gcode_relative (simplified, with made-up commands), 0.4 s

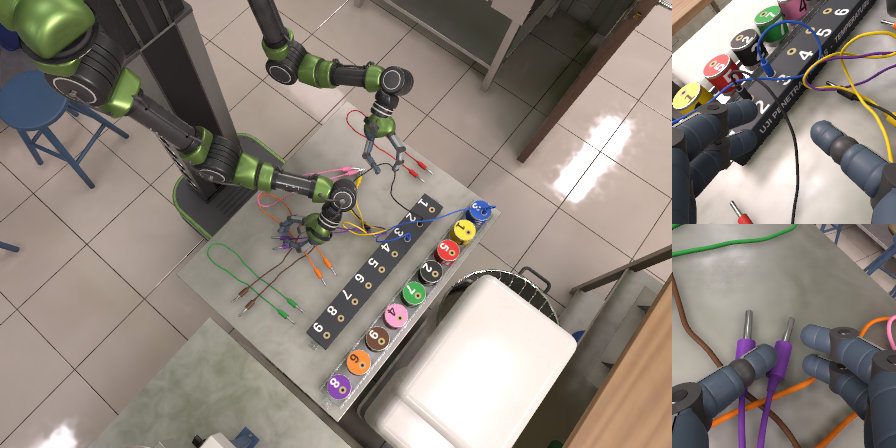R 466 -121 25, -61 -54 -58, -78 55 31, 16, tips 0 -13 143, 12 20 146, -12 20 146. L 575 195 144, 71 -53 -47, -71 -56 -43, 37, tips 0 27 145, 12 -26 146, -12 -26 146. Base. Camera 856 -362 1369, -21 26 -94, 76 65 1

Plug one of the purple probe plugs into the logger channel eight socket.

T1 G91 G1 X0.9 Y0.3 Z0.0 A0.0 B0.0 C0.0 S50.3
T1 M100 (thumb) 0.0 -6.2 -0.6
T2 G91 G1 X0.6 Y0.0 Z-0.3 A0.0 B0.0 C0.0 S37.1
